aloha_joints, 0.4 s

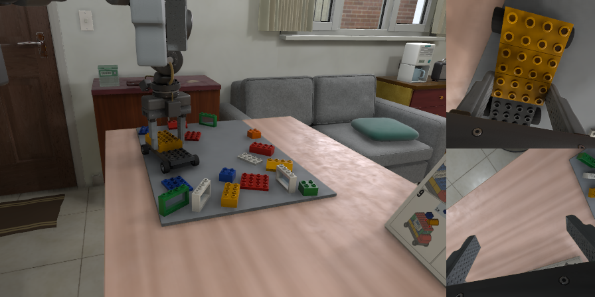R joints 146 2 -135 110 -33 41 -164, 454 -77 1162, 0 0 -100, 0 100 0, 110. L joints 95 62 -117 129 -70 -12 100, 362 378 889, 0 0 -100, 82 57 0, 62. Torso joints 765. Base. Camera 510 -375 1184, -1 92 -38, 100 2 2
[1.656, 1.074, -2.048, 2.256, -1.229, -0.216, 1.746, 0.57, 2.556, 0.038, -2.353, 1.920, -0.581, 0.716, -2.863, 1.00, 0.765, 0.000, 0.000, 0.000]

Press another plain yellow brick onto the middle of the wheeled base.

[1.657, 1.075, -2.047, 2.266, -1.233, -0.220, 1.755, 0.69, 2.557, 0.035, -2.353, 1.913, -0.582, 0.724, -2.865, 1.00, 0.764, 0.000, 0.000, 0.000]
